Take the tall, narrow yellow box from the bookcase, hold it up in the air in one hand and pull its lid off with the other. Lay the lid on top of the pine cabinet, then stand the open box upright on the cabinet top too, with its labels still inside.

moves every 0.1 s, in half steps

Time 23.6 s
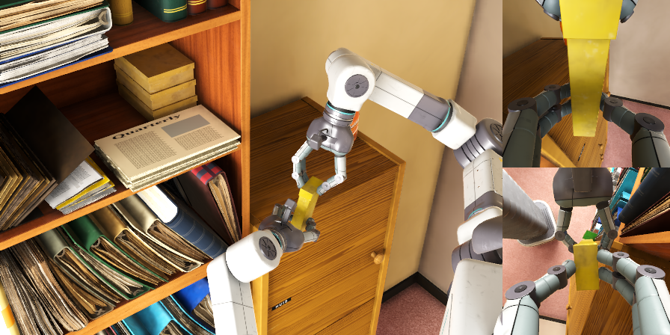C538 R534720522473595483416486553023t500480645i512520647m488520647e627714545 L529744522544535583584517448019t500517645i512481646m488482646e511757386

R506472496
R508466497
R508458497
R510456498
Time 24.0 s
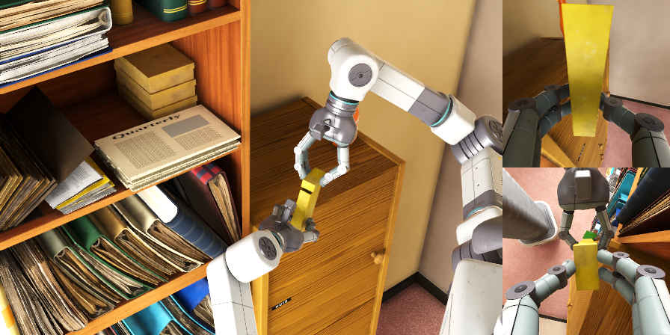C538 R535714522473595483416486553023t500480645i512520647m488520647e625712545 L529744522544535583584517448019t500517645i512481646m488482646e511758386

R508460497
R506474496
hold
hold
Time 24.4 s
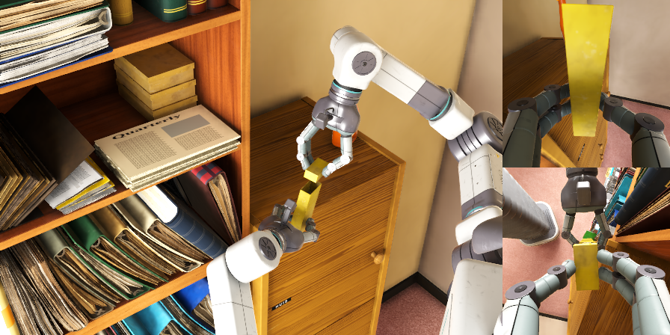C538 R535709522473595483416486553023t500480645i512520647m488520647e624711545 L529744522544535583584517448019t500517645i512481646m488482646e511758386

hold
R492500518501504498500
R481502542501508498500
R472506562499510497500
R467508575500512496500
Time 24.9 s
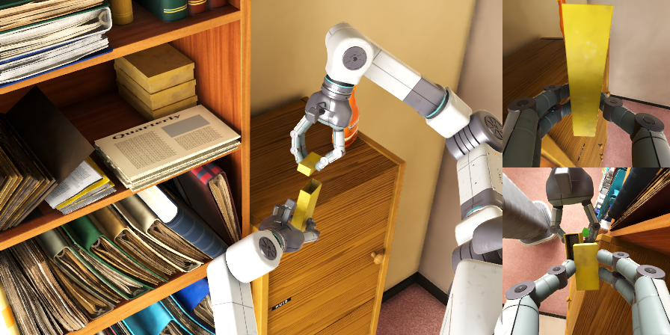C538 R532710530474595484419487557023t500480645i512520647m488520647e622710545 L529744522544535583584517448019t500517645i512481646m488482646e511758386

R462514582500514494500
R461520584500516494500e476482501
R463536580500520494500
R468548571500524494500
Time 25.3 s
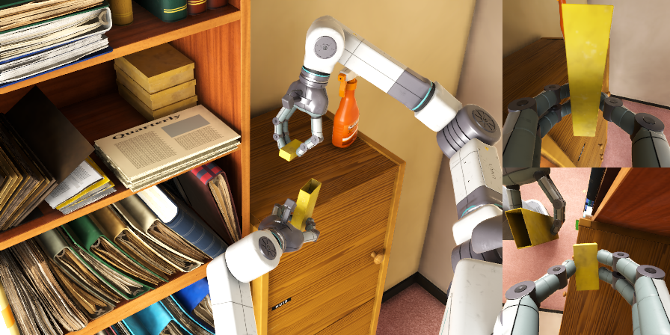C538 R523715549477596486425492566023t500480645i512520647m488520647e617707546 L529744522544535583584517448019t500517645i512481646m488482646e511757386

R474568558499526491500
R477580551499526491500
R480588544499526491500
R483588536499524491500
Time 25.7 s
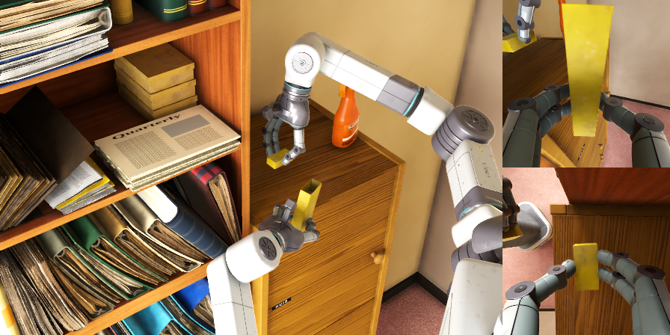C538 R518732561481597488438498579023t500480645i512520647m488520647e614708546 L529744522544535583584517448019t500517645i512481646m488482646e511757385

R487584527500522494500
R490578520500516496500
R496570509501510498500
R499556502
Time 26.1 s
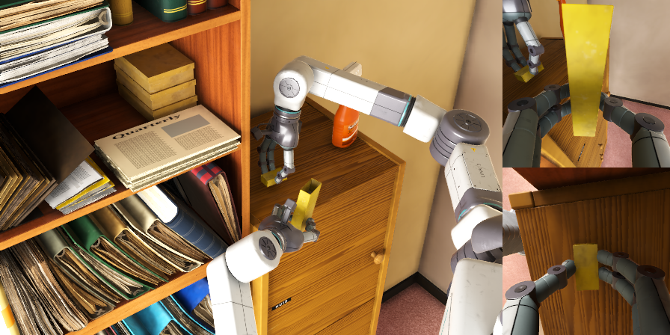C538 R516749566484598490448500585023t500480645i512520647m488520647e614711547 L529744522544535583584517448019t500517645i512481646m488482646e511757385

R503540497
R503528497
R502514496
hold
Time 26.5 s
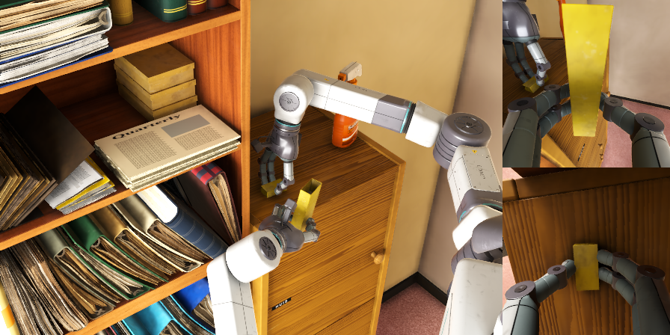C538 R516756566484598490448500586023t500480645i512520647m488520647e615712547 L529744522544535583584517448019t500517645i512481646m488482646e511757385

R502498496
hold
Rt500511496i500490497m500491497
Rt500504499i500497499m500497499
R503498497t500499500i500501500m500501500
Rt500499500i500501500m500501500
Rt500498500i500502500m500502500
Rt500498500i500502500m500502500
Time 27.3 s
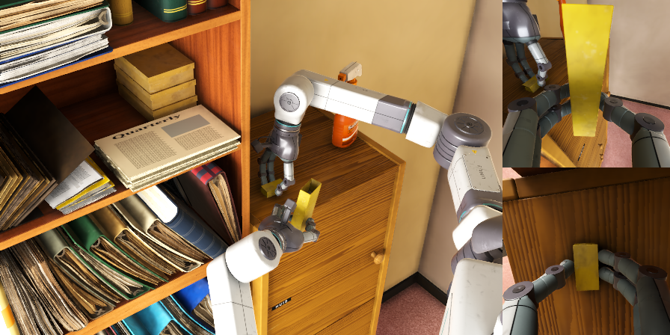C538 R516756566484598490448500586028t500478645i512522647m488522647e615712547 L529744522544535583584517448019t500517645i512481646m488482646e511757385

Rt500494500i500506500m500505500
Rt500489500i500511500m500510500
R502492496m500509500
R502478496
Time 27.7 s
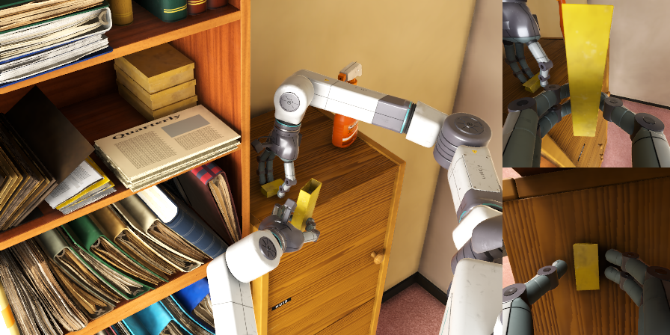C538 R516756566484598490448500586047t500468645i512532647m488531647e615712547 L529744522544535583584517448019t500517645i512481646m488482646e511757385

R502458496
R504436491499496502500t500499500e490480498
R505418483498492504500
R511404472499484508500
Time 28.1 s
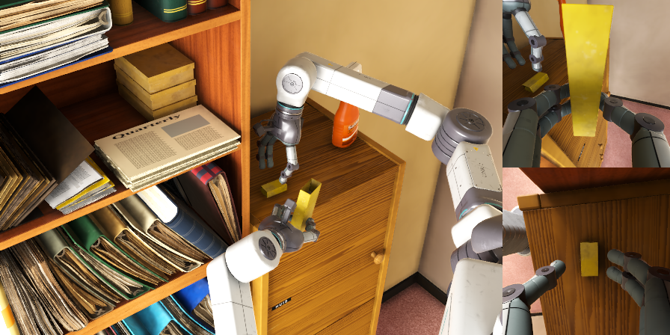C538 R516742564482598489445499584050t500466645i512533647m488533647e615709546 L529744522544535583584517448019t500517645i512481646m488482646e511758385

R518406462497478512500
R524402453498472516500
R527408446498470516500
R529418434498470516500
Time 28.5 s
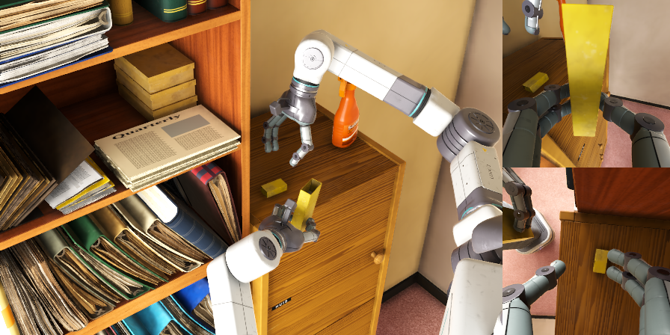C538 R521723555474595483430493571050t500466645i512533647m488533647e618709546 L529744522544535583584517448019t500517645i512481646m488482646e511758386

R534432423497472514500
R538454412497476512500
R542472405496480509500
R542482405496482509500
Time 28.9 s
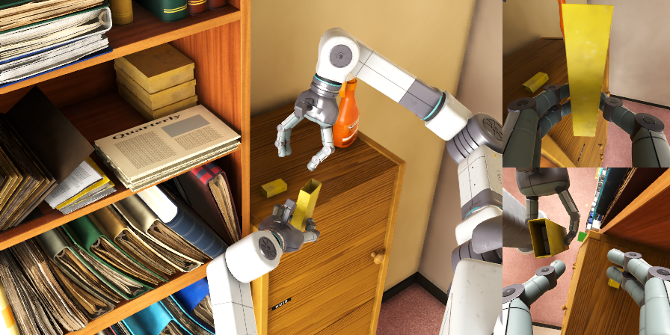C538 R528715537469592477420488559050t500466645i512533647m488533647e624712545 L529744522544535583584517448019t500517645i512481646m488482646e511757386

R540488408497484507500
R533492425498488506500
R526494443498492504500
R514496467
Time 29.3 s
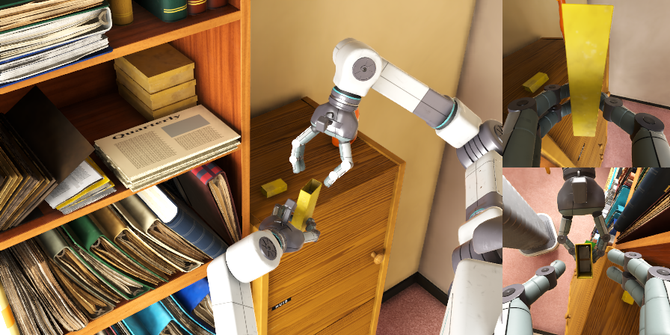C538 R534714523467591474416485553050t500466645i512533647m488533647e629715544 L529744522544535583584517448019t500517645i512481646m488482646e511757386

hold
hold
R503496497500498500500
hold
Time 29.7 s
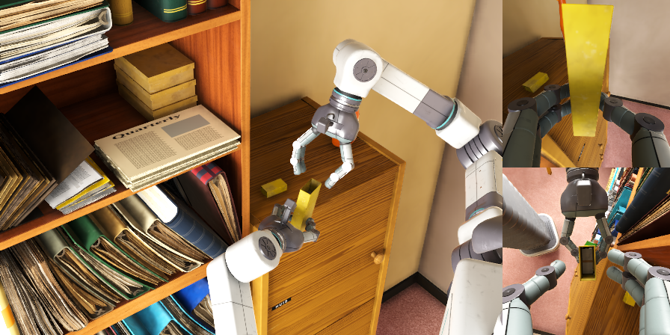C538 R535714522468591473416485552050t500466645i512533647m488533647e629715544 L529744522544535583584517448019t500517645i512481646m488482646e511757386

hold
R495526496t500502501i500496500m500497500
R491556496t500505501i500494500m500495500
R488566497500502500500t500505500m500495500
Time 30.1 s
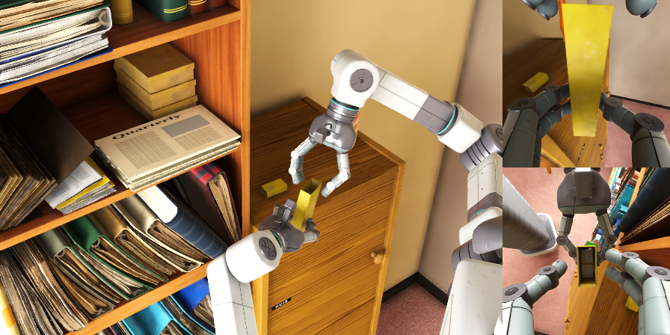C538 R533722522468591473416486552044t500469646i512530647m488530647e631717544 L529744522544535583584517448019t500517645i512481646m488482646e511757386

R491556496t500506500i500494500m500495500e515522495 Le502498505
R495530496t500506500i500494500m500495500
R500508496t500506500i500494500m500494500
Rt500506500i500494500m500494500
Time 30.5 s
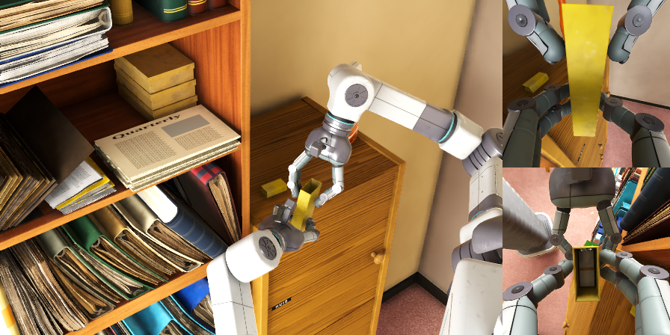C538 R532728522467591473416485552030t500476646i512523647m488524647e633720543 L529744522544535583584517448019t500517645i512481646m488482646e511758386

Rt500506500i500494500m500494500
R503496497t500506500i500494500m500494500
Rt500506500i500493500m500494500
Rt500502499i500497499m500499499
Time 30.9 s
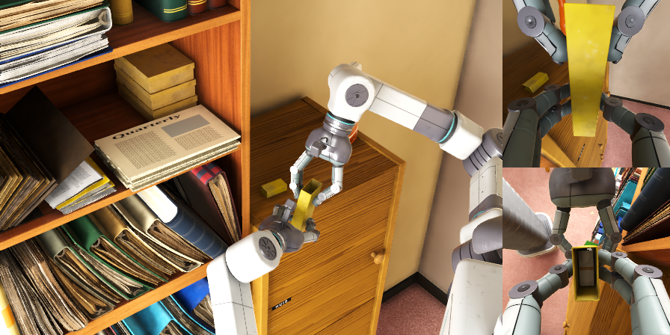C538 R532728522467591473416485552021t500481647i512519648m488519647e633720543 L529744522544535583584517448019t500517645i512481646m488482646e511758386

Rt500505498i500495498m500497499
Rt500509497i500493497m500494498
Rt500510496i500492497m500493497
R502496496 Lt500488496i500511497m500510497
Lt500496499i500504499m500504499
R503496499m500493498 L503498499t500501500i500499500m500499500
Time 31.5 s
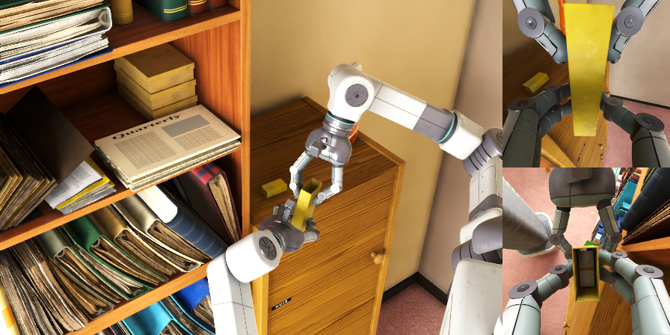C538 R532728522467591473416485552020t500482646i512518647m488519646e633720543 L529744522544535583584517448020t500518646i512481647m488481646e511757386

Li500499500
Lt500501500i500498500m500498500
Lt500502500i500498500m500497500
Lt500507500i500495500m500494500
Lt500512500i500489500m500489500
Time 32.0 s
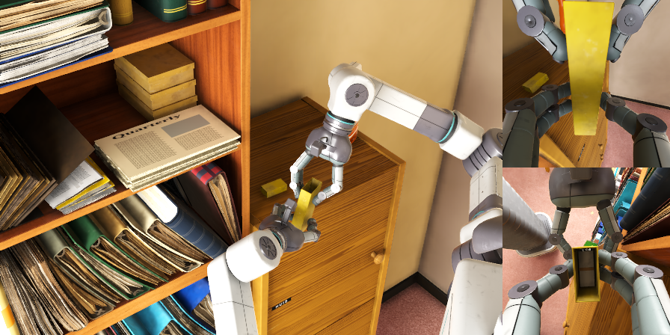C538 R532728523467591473416485553020t500482645i512518647m488519646e633720543 L529744522544535583584517448028t500522646i512478647m488477647e511757386

R503496499 L500494494t500516500i500485500m500485500
R511496511 L492488477t500517500i500482500m500483500
R517494527 L481480457t500515500i500485500m500485500
R523492544501504498500 L475476444e481506468
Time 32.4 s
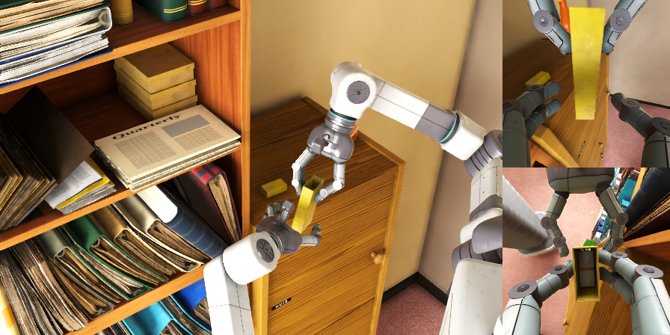C538 R534727526467591473416485553020t500482645i512518647m488519646e634721543 L527742518544535583584517448065t500541646i512459647m488459647e509758383

R521492560499510497500 L475474440e481506468
R517494580498520495500 L478474439e482506465
R510496595499530491500 L480476438t500501500e479504461
R504496601498534488500 L482476439500502500500e481504462
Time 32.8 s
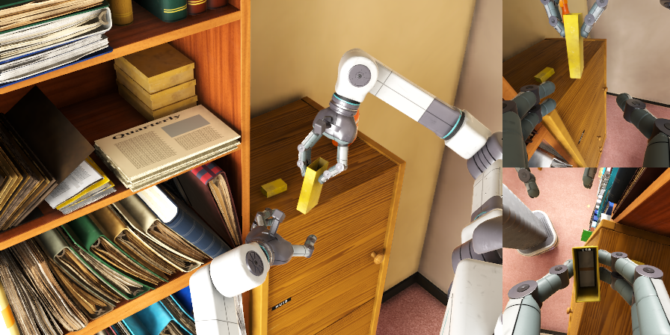C538 R537727542467592476423489563020t500482645i512518647m488519646e635721542 L522737506544535583584517448074t500546646i512455647m488455647e504760374

R500498600498536488500 L484480444e484504465
R499498601498538488500 L492486462e491502481
R499498597499538487500 L499492482e498498495
R500506593498536488500 Le502498505
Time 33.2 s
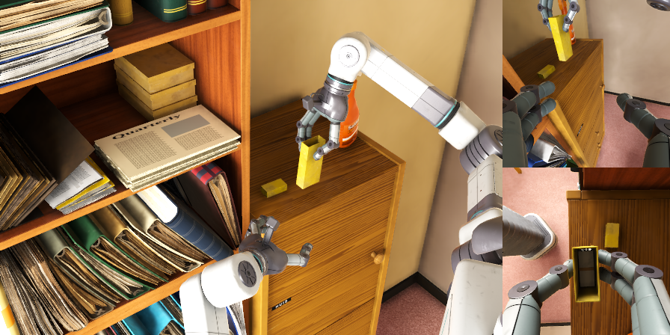C538 R537727564470594482442497581020t500482645i512518647m488519646e630718544 L519735498545535582583517447074t500546646i512455647m488455647e502760368

R500512584499532491500
R501526561500524494500
R501536535500516494500
R500534511
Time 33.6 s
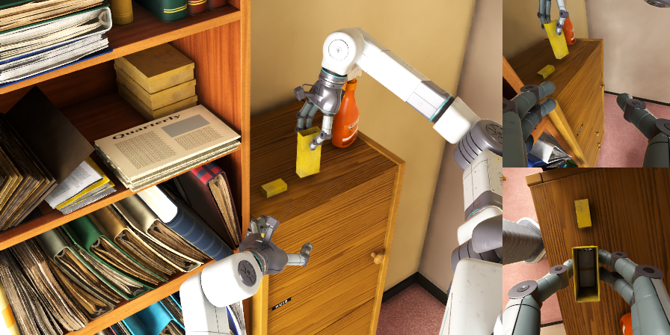C538 R536733578473595486457501590020t500482645i512518647m488519646e627716545 L519735499545535582583517447074t500546646i512455647m488455647e502760368

R500528500
R502514496
hold
hold
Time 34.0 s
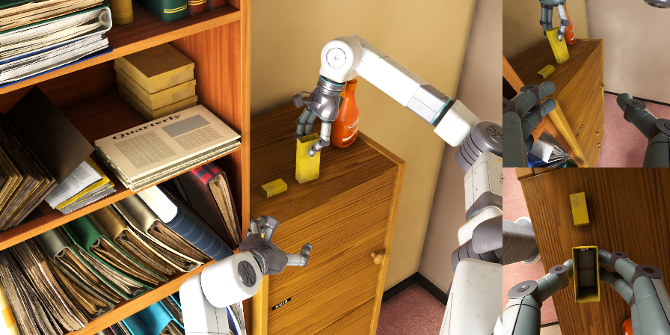C538 R536737579473595486458501591020t500482645i512518647m488519646e628716544 L519735498545535582583517447074t500546646i512455647m488455647e502760368

hold
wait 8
Re503496499
Re500494500
hold
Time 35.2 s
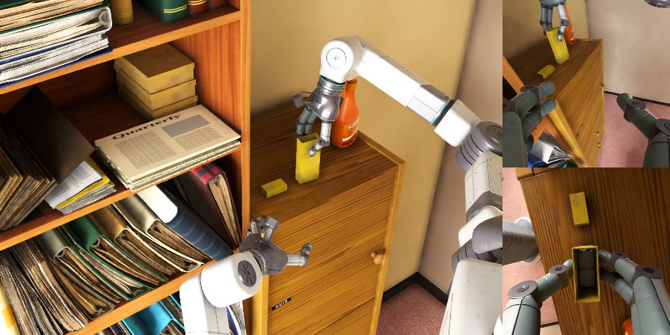C538 R536737579474595486458501591020t500482645i512518647m488519646e628716544 L519735499545535582583517447074t500546646i512455647m488455647e502760368

Re500498500
Re498500499
Re497500501
Re497500501
Re497500501
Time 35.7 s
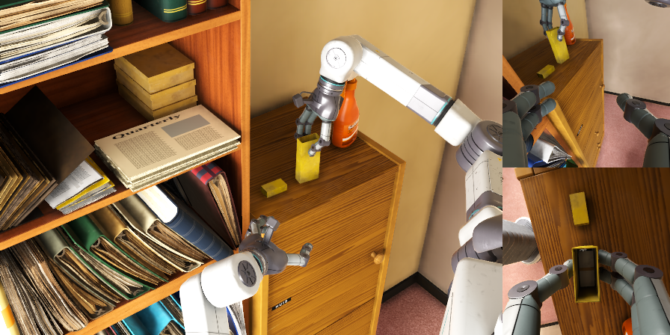C538 R536737579473595486458501591020t500482645i512518647m488519646e629716544 L519735499545535582583517447074t500546646i512455647m488455647e502760368

Re497498501
Re498498499
Re498498499
Re498500499
Re497500501
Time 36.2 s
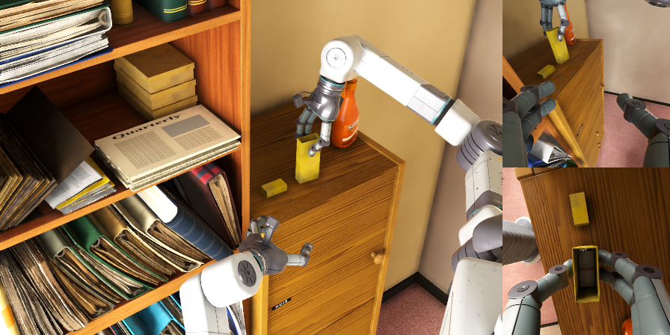C538 R536737579473595486458501591020t500482645i512518647m488519646e629716544 L519735499545535582583517447074t500546646i512455647m488455647e502760368

Re497500501
Re497498501
Re501498498
Re503496499
Re503496499
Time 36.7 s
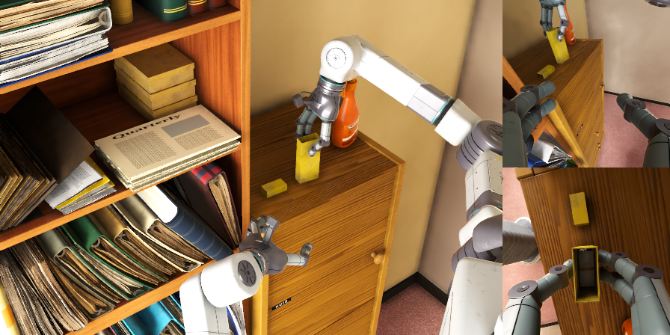C538 R536737579473595486458501591020t500482645i512518647m488519646e629716544 L519735499545535582583517447074t500546646i512455647m488455647e502760368

Re520434489 Le498498504
Re523418486
Re519404484
Re513390484
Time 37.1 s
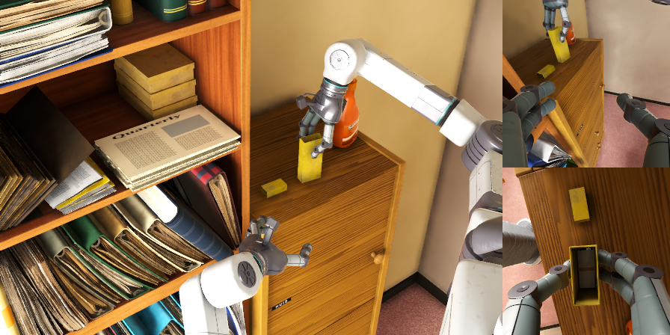C538 R539740579472595485459503591020t500482645i512518647m488519646e632715543 L519735498545535582583517447074t500546646i512455647m488455647e502760368

Re506370481
Re498358478
Rt500506498i500495498m500495499e488358478
R460476477t500502500i500498500m500499500
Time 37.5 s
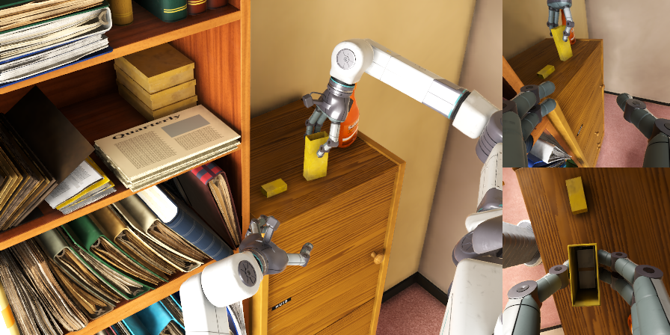C538 R542740581472595485462503592020t500482645i512518647m488519647e636706541 L520735499545535582583517447074t500546646i512455647m488455647e502760368

R456480475t500499500i500501500m500501500e472414490
Rt500499500i500501500m500501500e473452497
Rt500498500i500502500m500502500
Rt500498500i500502500m500502500
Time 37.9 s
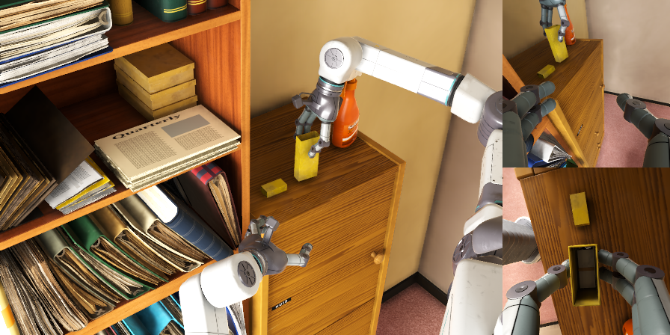C538 R536737578474596487458501591024t500479646i512520647m488521647e633695540 L519735498545535582583517447074t500546646i512455647m488455647e502760368

Rt500494500i500506500m500506500
Rt500489500i500511500m500511500
R504496495t500485500i500515500m500515500
Rt500485500i500515500m500515500
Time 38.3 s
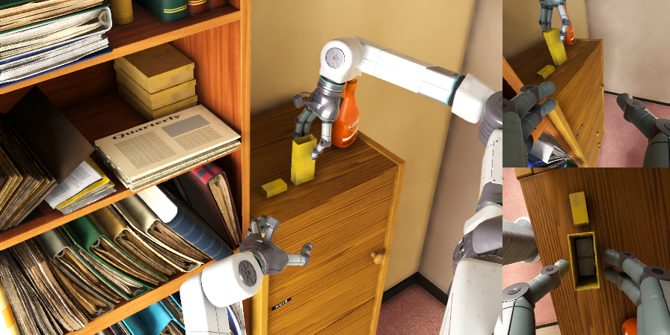C538 R536737579473595486458501591045t500469646i512530647m488531647e633695540 L520735499545535582583517447074t500546646i512455647m488455647e502760368

R500492496i500510499
R502472496
R504446495
R508418490
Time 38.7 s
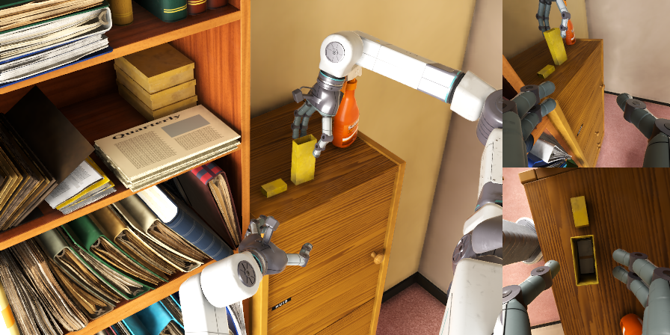C538 R536732579473595486458501591064t500459646i512540646m488540647e632693540 L519735499545535582583517447074t500546646i512455647m488455647e502760368

R515404480
R527402461e515460480
R537410446e531460472
R541422443e533468473
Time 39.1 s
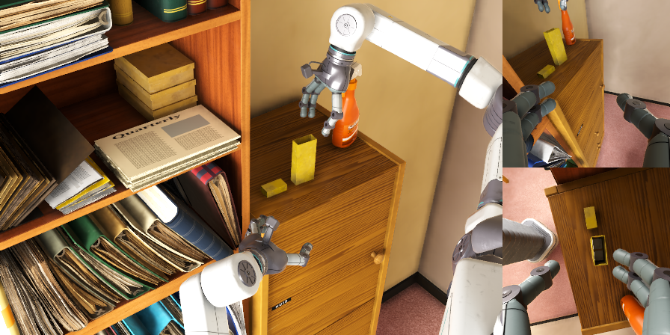C538 R541713572473595487458501591064t500459646i512540646m488541647e635685536 L519735499545535582583517447074t500546646i512455647m488455647e502760368

R535440452
R520468473500500500500
hold
R501498498
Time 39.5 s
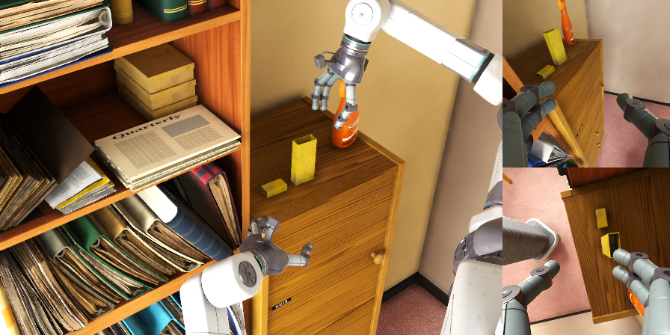C538 R545706566473595487458500591064t500459646i512540646m488541647e639683533 L520735498545535582583517447074t500546646i512455647m488455647e502760368

hold
hold
hold
hold
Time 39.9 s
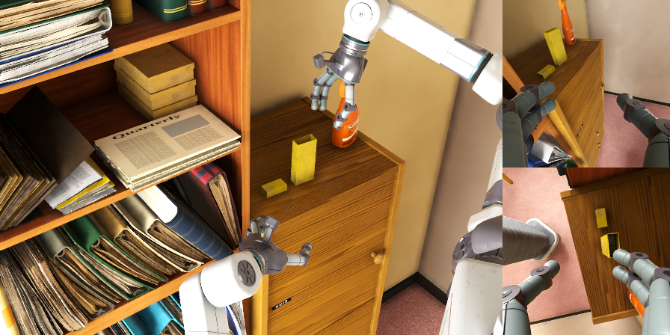C538 R545706567473595487458501591064t500459646i512540646m488541647e639683533 L519735499545535582583517447074t500546646i512455647m488455647e502760368

hold
hold
hold
hold
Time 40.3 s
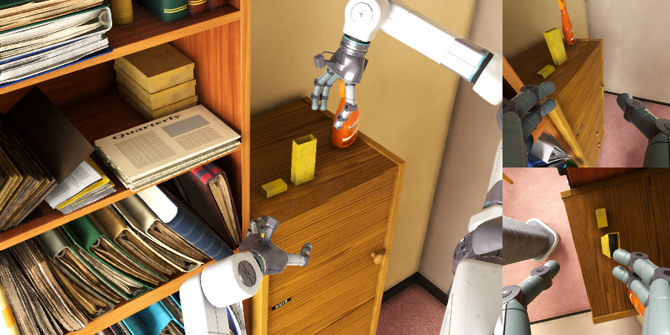C538 R545706567473595487458501591064t500459646i512540646m488541647e639683533 L519735499545535582583517447074t500546646i512455647m488455647e502760368

hold
hold
hold
hold
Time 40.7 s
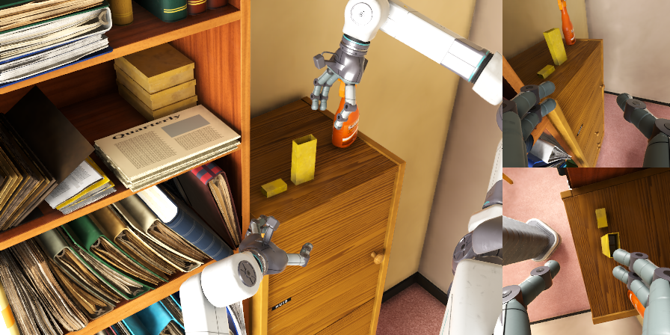C538 R545706566473595487458501591064t500459646i512540646m488541647e639683533 L519735499545535582583517447074t500546646i512455647m488455647e502760368

hold
hold
hold
hold
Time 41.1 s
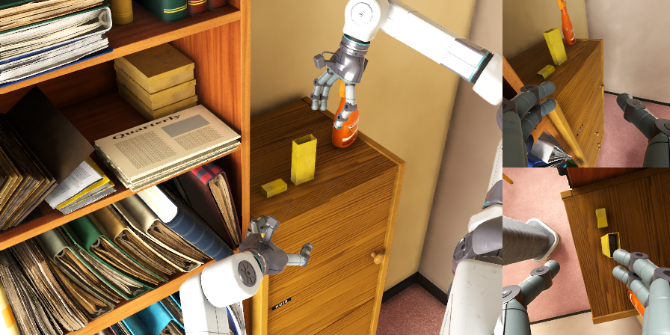C538 R545706566473595487458501591064t500459646i512540646m488541647e639683533 L519735498545535582583517447074t500546646i512455647m488455647e502760368

done
